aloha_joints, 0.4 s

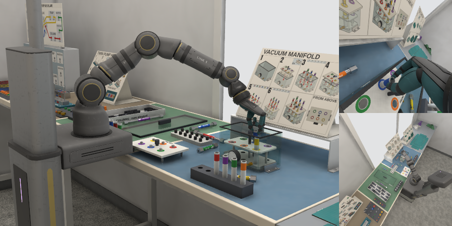R joints 22 48 -24 73 -13 33 50, 495 -405 111, -1 -2 -100, 25 -97 2, 5, tips 13 26 104, 13 49 106, 6 38 53. Torso joints 583. Base. Camera -734 -1439 553, 61 76 -23, 78 -63 0
[0.383, 0.829, -0.422, 1.275, -0.219, 0.579, 0.870, 0.06, 0.013, 0.026, 0.104, 0.013, 0.049, 0.106, 0.006, 0.038, 0.053, 0.583, 0.000, 0.000, 0.000]

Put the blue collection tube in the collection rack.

[0.384, 0.830, -0.422, 1.276, -0.219, 0.577, 0.870, 0.14, 0.013, 0.021, 0.104, 0.012, 0.054, 0.106, 0.006, 0.038, 0.053, 0.583, 0.000, 0.000, 0.000]
